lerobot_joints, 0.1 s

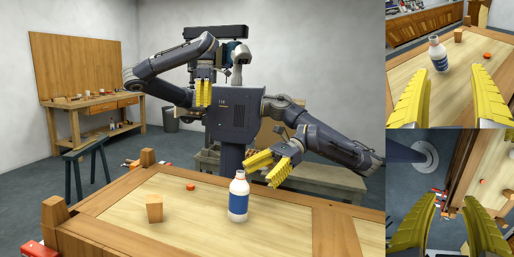R joints 109 22 -65 113 -120 143 -54, 418 -59 1323, 7 1 -100, 99 13 7, 61. L joints 53 53 -42 118 -130 58 -3, 655 194 1158, 66 -62 -41, -68 -73 1, 88. Camera 1377 244 1502, -90 -33 -27, -35 94 2
{"right_j1.pos": 108.8, "right_j2.pos": 22.1, "right_j3.pos": -64.8, "right_j4.pos": 113.3, "right_j5.pos": -119.9, "right_j6.pos": 143.3, "right_j7.pos": -54.4, "right_grip.pos": 55, "left_j1.pos": 53.0, "left_j2.pos": 52.5, "left_j3.pos": -42.0, "left_j4.pos": 117.9, "left_j5.pos": -130.0, "left_j6.pos": 58.2, "left_j7.pos": -3.2, "left_grip.pos": 80}

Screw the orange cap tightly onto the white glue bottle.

{"right_j1.pos": 111.6, "right_j2.pos": 20.2, "right_j3.pos": -78.1, "right_j4.pos": 109.5, "right_j5.pos": -123.2, "right_j6.pos": 138.0, "right_j7.pos": -71.5, "right_grip.pos": 55, "left_j1.pos": 48.4, "left_j2.pos": 49.2, "left_j3.pos": -40.4, "left_j4.pos": 119.0, "left_j5.pos": -146.4, "left_j6.pos": 57.0, "left_j7.pos": 8.1, "left_grip.pos": 80}
